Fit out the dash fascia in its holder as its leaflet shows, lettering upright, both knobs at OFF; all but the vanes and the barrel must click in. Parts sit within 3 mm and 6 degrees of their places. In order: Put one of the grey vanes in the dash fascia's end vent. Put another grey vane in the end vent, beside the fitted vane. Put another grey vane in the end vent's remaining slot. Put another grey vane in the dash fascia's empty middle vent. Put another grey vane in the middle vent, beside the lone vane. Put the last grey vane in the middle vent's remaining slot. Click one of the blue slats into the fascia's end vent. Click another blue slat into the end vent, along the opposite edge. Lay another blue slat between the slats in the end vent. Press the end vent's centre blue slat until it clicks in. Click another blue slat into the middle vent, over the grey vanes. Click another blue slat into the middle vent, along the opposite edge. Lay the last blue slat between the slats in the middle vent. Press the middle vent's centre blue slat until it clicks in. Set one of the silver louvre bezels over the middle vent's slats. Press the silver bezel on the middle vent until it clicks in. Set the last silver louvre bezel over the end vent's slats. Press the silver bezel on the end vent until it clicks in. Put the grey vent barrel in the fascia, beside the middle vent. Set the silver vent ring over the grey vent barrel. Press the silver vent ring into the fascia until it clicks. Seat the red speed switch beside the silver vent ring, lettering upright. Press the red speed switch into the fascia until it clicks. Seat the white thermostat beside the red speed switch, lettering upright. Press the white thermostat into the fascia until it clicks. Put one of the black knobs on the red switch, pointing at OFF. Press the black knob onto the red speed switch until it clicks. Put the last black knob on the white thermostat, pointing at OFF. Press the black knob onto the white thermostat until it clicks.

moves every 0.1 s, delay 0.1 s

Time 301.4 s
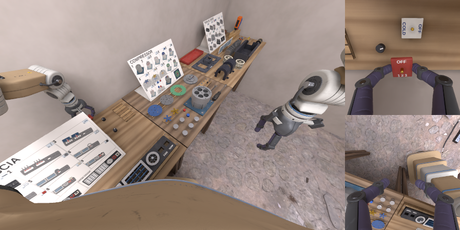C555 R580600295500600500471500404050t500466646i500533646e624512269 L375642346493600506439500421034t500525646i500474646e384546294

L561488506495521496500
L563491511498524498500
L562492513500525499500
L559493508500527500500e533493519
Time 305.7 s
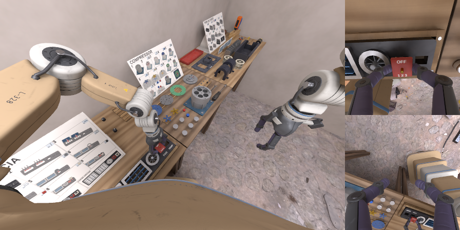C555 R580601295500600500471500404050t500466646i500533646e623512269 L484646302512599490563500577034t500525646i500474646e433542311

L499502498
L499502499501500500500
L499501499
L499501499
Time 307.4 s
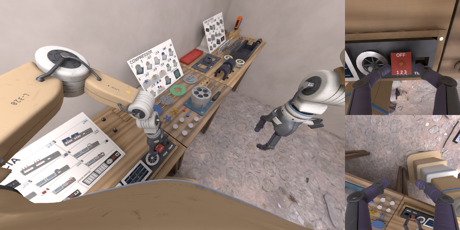C555 R580601295500600500471500404050t500466646i500533646e623512269 L484648301511599491563500577045t500532646i500471646e433543310

L498494499i500492501
Li500500501
Li500503500
Li500504500
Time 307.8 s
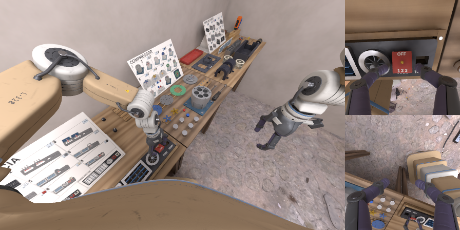C555 R580600295500600500471500404050t500466646i500533646e623512269 L484646301511599491563500577052t500532646i500464647e433543311

hold
L499499499498500498500
L498500500495500495500
L497501501493500491500
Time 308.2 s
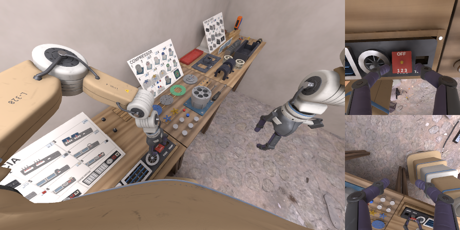C555 R580601295500600500471500404050t500466646i500533646e623512269 L484646301512599490563500577049t500532646i500467647e432543311

L496501501491500489500
L496501501491500489500
L497500501493500491500
L498500500496500494500
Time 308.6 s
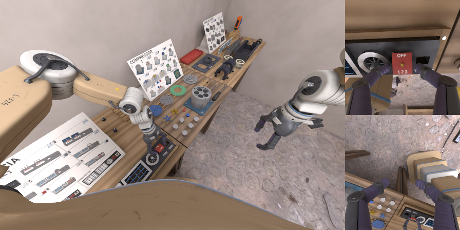C555 R580600295500600500471500404050t500466646i500533646e623512269 L483647302525594478564501577049t500532646i500467647e423546310

L499499499
hold
hold
hold
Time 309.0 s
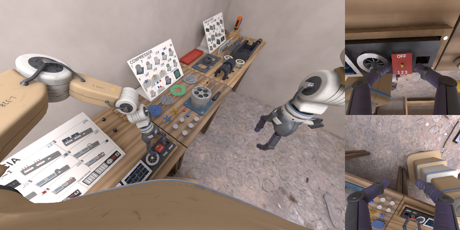C555 R580601295500600500471500404050t500466646i500533646e623512269 L483647302530592475564500577048t500532646i500467647e420547309

hold
L500499498
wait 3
Lt500496500i500505500
hold
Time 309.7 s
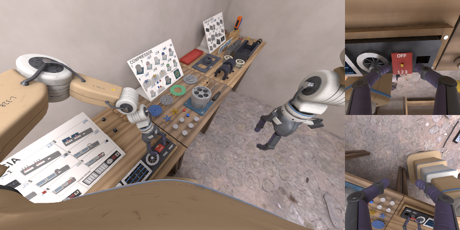C555 R580601295500600500471500404050t500466646i500533646e623512269 L483647302530592475564500577048t500532646i500467647e420547309

Lt500496500i500505500
Lt500496500i500505500
Lt500496500i500505500
Lt500499500i500502500
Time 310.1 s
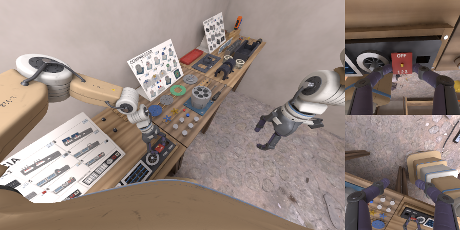C555 R580601295500600500471500404050t500466646i500533646e623512269 L483647302530592475564500577037t500527646i500473647e420547310

Lt500495498i500509497
Lt500489497i500519494
Lt500484495i500525491
L499499499t500484495
L500498499502500502500t500483495
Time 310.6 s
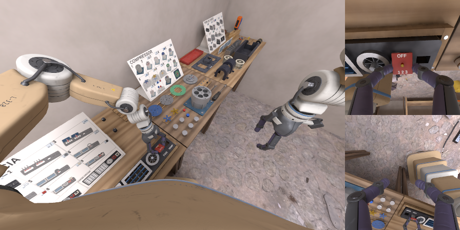C555 R580600295500600500471500404050t500466646i500533646e623512269 L483647302530592475564500577034t500526646i500475646e420547310

L501496497505500506500
L503495496508500510500e524488503
L504496495510500512500e534488503
L504496495511500514500
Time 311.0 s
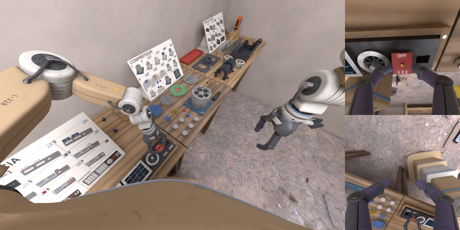C555 R580601295500600500471500404050t500466646i500533646e623512269 L484647301523595481563500577034t500526646i500475646e425545310

L503497495511500514500
L504496496511500514500
L503498495511500514500
L502498496510500512500
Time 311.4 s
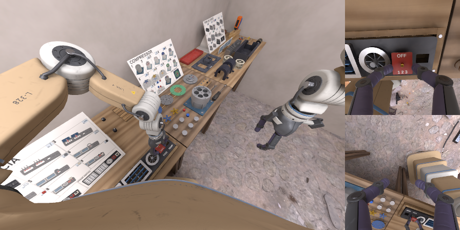C555 R580600295500600500471500404050t500466646i500533646e623512269 L485646300504600496563501577034t500525646i500475646e441541310

L501498497508500509500
L500498498505500505500e515503495
L499498499
hold
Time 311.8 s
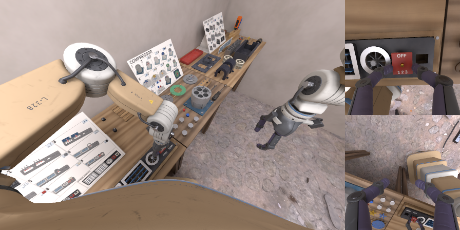C555 R580600295500600500471500404050t500466646i500533646e622511269 L485645300491599507563500578034t500525646i500475646e453541307

hold
hold
L499500498502501501500
L499502498503501502500e504508498
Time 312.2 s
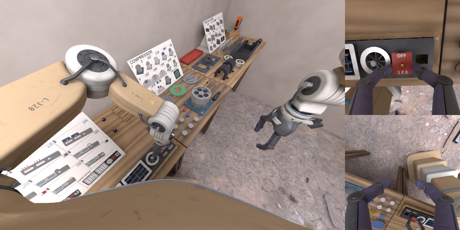C555 R580601295500600500471500404050t500466646i500533646e623512269 L485646300490599507563500578034t500525646i500475646e453541307

L499502498
L499502499e498509500
L499502499e498507500
L499503499
